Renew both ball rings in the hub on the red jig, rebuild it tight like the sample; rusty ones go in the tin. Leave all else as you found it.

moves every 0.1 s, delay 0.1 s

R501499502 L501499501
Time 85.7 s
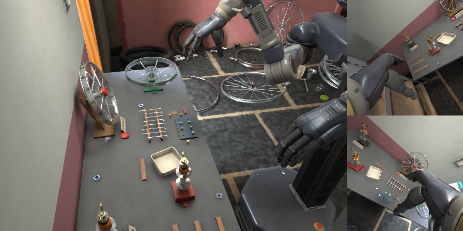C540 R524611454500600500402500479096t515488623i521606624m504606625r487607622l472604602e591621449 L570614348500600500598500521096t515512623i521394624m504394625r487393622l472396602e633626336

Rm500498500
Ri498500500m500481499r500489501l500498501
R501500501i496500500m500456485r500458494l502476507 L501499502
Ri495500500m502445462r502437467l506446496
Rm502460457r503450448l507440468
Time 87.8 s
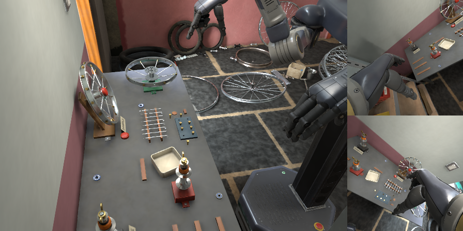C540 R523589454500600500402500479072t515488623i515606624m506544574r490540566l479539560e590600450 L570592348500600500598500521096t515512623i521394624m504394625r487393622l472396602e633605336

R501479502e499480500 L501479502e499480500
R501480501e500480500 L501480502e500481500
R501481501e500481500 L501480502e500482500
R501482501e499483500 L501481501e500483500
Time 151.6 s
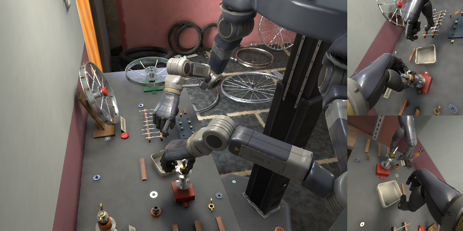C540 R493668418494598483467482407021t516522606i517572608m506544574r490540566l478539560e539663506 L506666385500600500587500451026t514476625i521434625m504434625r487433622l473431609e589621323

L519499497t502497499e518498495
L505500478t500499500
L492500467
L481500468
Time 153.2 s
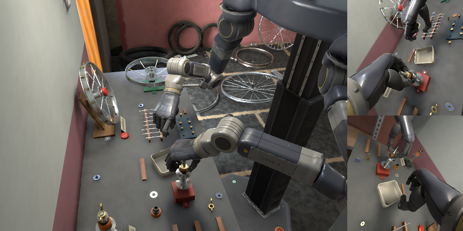C540 R493668419494598483467482407021t516522606i517572608m506544574r490540566l478539560e539663506 L506665379497600502587503451023t515473625i521434625m504434625r487433622l473431609e594620322

Lt500495500i500504500m500504500r500504500l500504500
Li500505500m500505500r500505500l500510500
Lt500495500i500505500m500505500r500505500l500505500
Lt500500499i500501500m500505500r500505500l500506500
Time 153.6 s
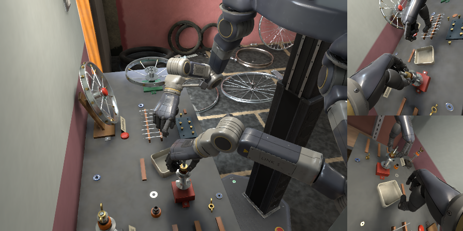C540 R493668419494598483467482407021t516522606i517572608m506544574r490540566l478539560e539663506 L506665379497600502587503451017t515470625i521437626m504438625r487438622l473438610e594620322

Lt500497499i500502499m500500499r500506500l500504500
Lt501492498i500504499m500500499
hold
L501496501m500502500
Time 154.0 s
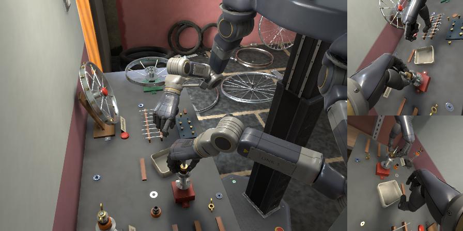C540 R493668419494598483467482407021t516522606i517572608m506544574r490540566l478539560e539663506 L506665379497600502587503451016t515469624i521437626m504438625r487443622l473442610e594620322

L501493501i499505499
L501488501
L501483500
L501478501
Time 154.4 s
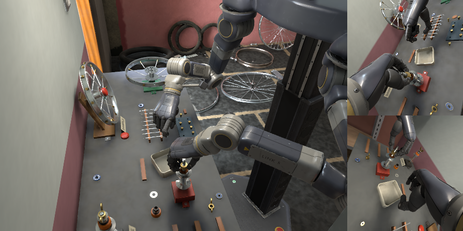C540 R493668419494598483467482407021t516522606i517572608m506544574r490540566l478539560e539663506 L506660379497600502587503451015t515468624i521437626m504438626r487444622l473442610e593618321

L501475501i500505498
L501478500e496486497
L501483500t501493498m500502499
L501490501
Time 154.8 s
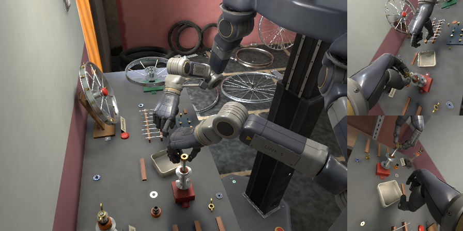C540 R493668419494598483467482407021t516522606i517572608m506544574r490540566l478539560e539663506 L506652379497600502587503451015t515469624i521438625m504438626r487444622l473442610e592613320

Lt501492498
hold
hold
R503497493501501499500t500501500i500499500 L503500492500492500500
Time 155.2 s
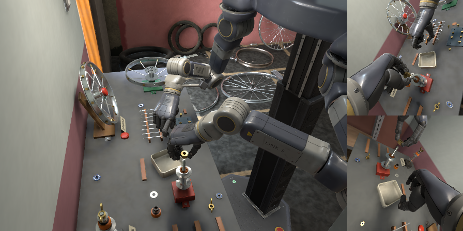C540 R493668419494598483467482407021t516522606i517572608m506544574r490540566l478539560e539663506 L506650379497600502587503451015t515468624i521437625m504438625r487444622l473442610e592612320

R506493485502502498500t501507498i501493497m500500499r500500499l501500499e475497493 L506501483500484500500i500506499
R509490475503503498500t501503500i501497500m500500501r500501500l501500500e454489494 L508505476500477501500m501503499
R510486466503504497500t501506499i501494498m500500499r500500499l501500499e439480489 L509510472500473501500t500492498
R512483460503505496500t501514496i502487495m500500497r500500497l500501498e438477473 L509519472500473500500
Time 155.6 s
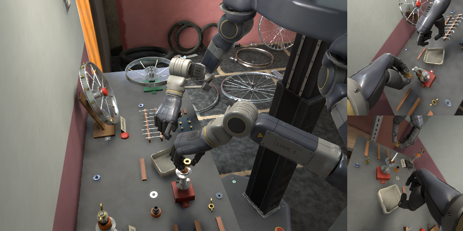C540 R496663406498599488462489408011t517528605i518565606m506544573r490540565l479539559e521658503 L509654367496600501599504486015t515468624i521438626m504438625r487444622l473442610e600614319

R513482457504505496500t500501500i500497500m501500500r500500501l500501500 L508530474500476500500
R514483455504505495500t500507498i501493498m500500499r500500499l500500499 L508539477500478500500
R516484453503506495500t499492503i498508504m500500502r500500502l500500501 L507549483499483500500e515530512
R516486456502505495500t500494502 L505557489499489500500e512530515
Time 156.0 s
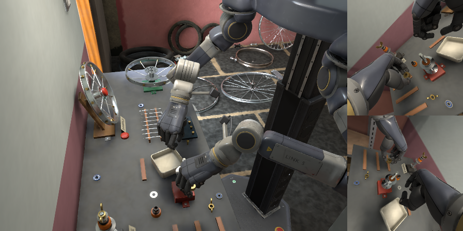C540 R501657389504600494454496411003t517534604i518560605m506543572r490540565l479539558e501648481 L512670359497600500599503513015t514468624i521438626m504438625r487444622l473442610e608626323

R512493468502504496500m500500502l500500501 L502559495500495500500e510529516
R507500482 L501554499500498500500e507525516
R503502493 L501541502t502492498e503518512
L501528502
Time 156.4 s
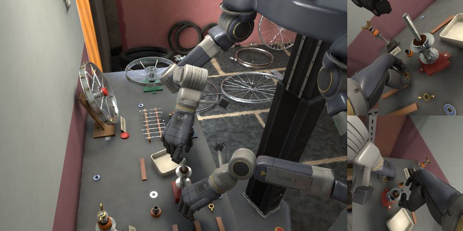C540 R505656379507600496451500413013t518527606i517567608m506543574r490540566l478539559e498644470 L512695357497600500598503518015t515468624i521438626m504438625r487444622l473442610e611636329

L501517501
L500509500t501494499i499504499m500502499
L500504501t500498500i500501500m500501500
R501499501 Lt500501500i500499500m500499500r500499500l500499500
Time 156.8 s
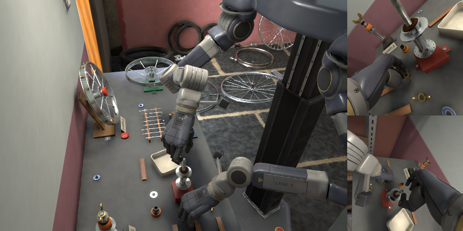C540 R505656379507600496451500413013t518527606i517567608m506543574r490540566l478539559e498644470 L512698357497600500598503518016t515469625i521437626m504438625r487444622l473442610e612639331

L501500501t500502500i500498500m500497500r500497500l500497500
Lt500504500i500497500m500496500r500496500l500496500
Lt500505500i500495500m500496500r500494500l500494500
Lt500512500i500491499m500492500r500490500l499486500
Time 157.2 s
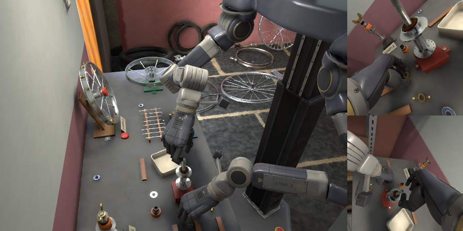C540 R505655379507600496451500413013t518527606i517567608m506543574r490540566l478539559e498644470 L512698357497600500598503518023t515471624i521432626m504433626r487438622l473436610e612639331

Lt500513500i500493499r500489500l500488500
Lt500511500i500496500r500491500
Lt501507500r500495500
Li500501500l500499500
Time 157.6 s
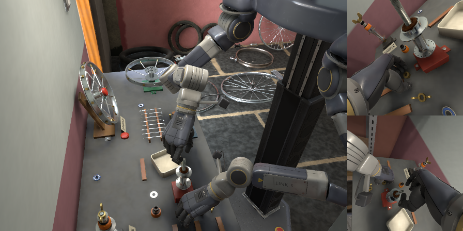C540 R505655379507600496451500413013t518527606i517567608m506543574r490540566l478539559e498644470 L512698357497600500598503518040t515483624i521427626m504427626r487428622l473426610e612639331

hold
Lt500501500
Lt500499500
hold
R501501501 L500498501t500498500
R501506501 L500491501t500497501
R500513501 L500484501504500501500t500496501i500501500m500501500r500501500l500501500
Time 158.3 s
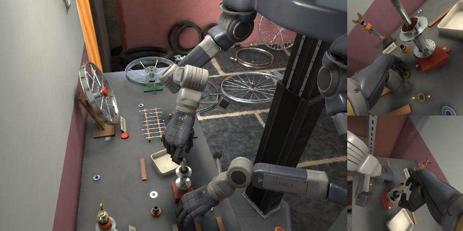C540 R505656379507600496451500413013t518527606i517567608m506543574r490540566l478539559e498645471 L512698357497600500598503518039t515482624i521428625m504427626r487427622l472425610e612638330

R500519501 L500482501516501502500t500496500i500503500m500502500
R501523501 L499483500526501504500i500501500m500501500
R501522501 L499485498529500505500e515486494
R501519501 L498486497529500505500e515507507
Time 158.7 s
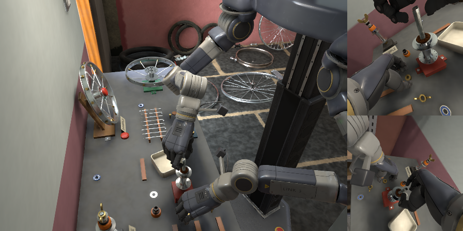C540 R505665379507600496451500413013t518527606i517567608m506543574r490540566l478539559e503649474 L512691358493596526598502518033t515478624i521430625m504429626r487428622l472426610e617631327

R500516501500501500500 L497485499530500505500e512523517
R500513502t500501500i500499500 L498485501532501505500
R500508502t500505500i501495500 L498485502534501506500
L497485502534500507500
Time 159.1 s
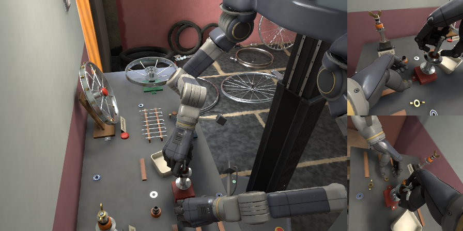C540 R505671379507600496450500413013t518527606i517566608m506543574r490540566l478539559e505652476 L510684359487574566598501518033t515477624i521429626m504429626r487428622l472426610e620642335

R501500501t500501500i500499500 L497485503534500506500
Rt500503499i500496498m500500499r500500499 L498486503534501505500
Rt500503498m500500497r500500498l501500498 L498489503530501505500e485514513
Rt500504498i501495498r500500497 L498491503524500504500e487509509
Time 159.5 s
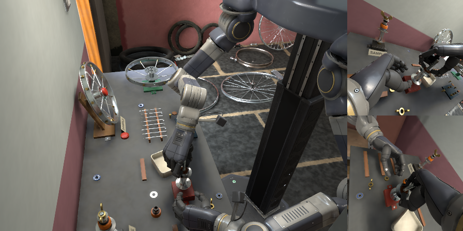C540 R505672379507600496450500413011t517528606i517565608m506543573r490540565l479539559e505652476 L509676361483526595598500518033t515477624i521429626m504429626r487428622l472426610e615651344

Rm500500497l500500498 L499493502515500502500
L500497502506500501500
Rr500501498l500500499
hold
